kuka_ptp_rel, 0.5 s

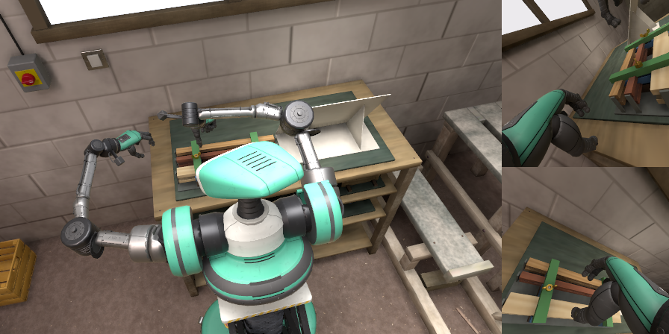R joints 132 3 -89 85 83 -102 99, 489 90 236, -1 0 -100, 93 -36 0, 60, tips 15 9 124, 24 84 125, 6 84 125, -10 40 66, -21 39 59. L joints 82 74 -63 86 132 -55 -56, 593 319 126, 25 -34 -91, -55 73 -42, 45, tips 15 -16 124, 23 -77 126, 6 -77 125, -10 -40 66, -22 -39 60. Torso joints 176. Base. Camera -465 90 1141, 64 -12 -76, -22 -97 -4

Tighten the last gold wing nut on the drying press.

END
